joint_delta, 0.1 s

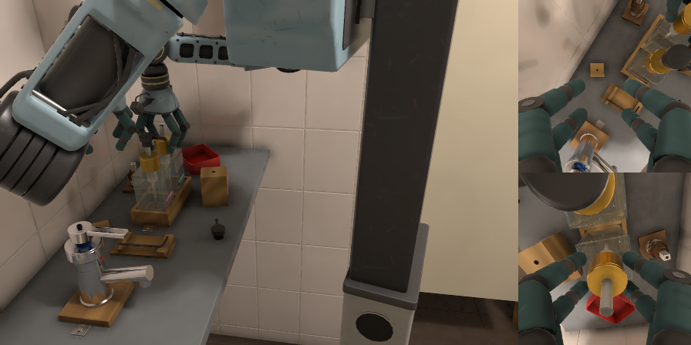R joints 22 24 -42 99 33 -100 39, 424 -139 964, 0 -1 -100, 100 6 0, 36, tips 18 -26 131, 19 26 131, -19 26 131, -19 -26 131. L joints 35 28 -59 116 33 -90 112, 427 41 1048, 30 -16 -94, -68 -73 -9, 39, tips 19 28 131, 19 -28 131, -19 -28 131, -19 28 131. Torso joints 902. Base. Camera -150 623 1376, 36 -81 -47, -92 -39 -2

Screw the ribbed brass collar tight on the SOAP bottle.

R522521472499533515364499t500500500i500500500m500500500r500500500 L500500500500500500500501t500500500i500500500m500500500r500500500 B500500500
